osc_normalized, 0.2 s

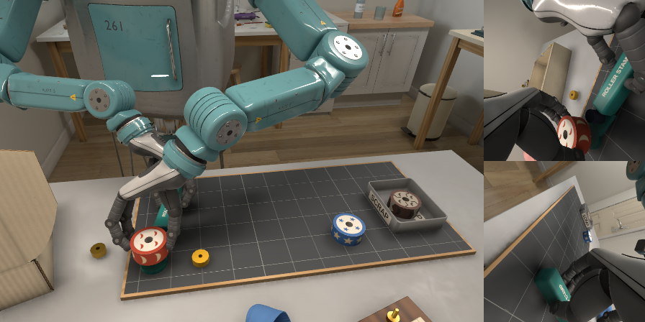R 405 144 31, 44 4 -90, -8 100 1, 21, tips 13 28 124, 21 64 125, 3 65 124. L 527 153 63, 39 3 -92, -9 100 0, 47, tips 15 -15 124, 24 -76 126, 6 -77 126. Base. Camera 837 342 451, -81 -11 -58, -14 99 1

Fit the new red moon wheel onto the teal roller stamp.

[0.000, 0.000, 0.000, 0.000, 0.000, 0.000, 0.87, 0.000, 0.000, 0.000, 0.000, 0.000, 0.000, 0.000, 0.000, 0.000, 0.000, 0.000, -0.032, 0.000, 0.000, 0.000, 0.33, 0.000, 0.000, 0.000, 0.000, 0.000, 0.000, 0.000, 0.000, 0.000, 0.000, 0.000, 0.000]
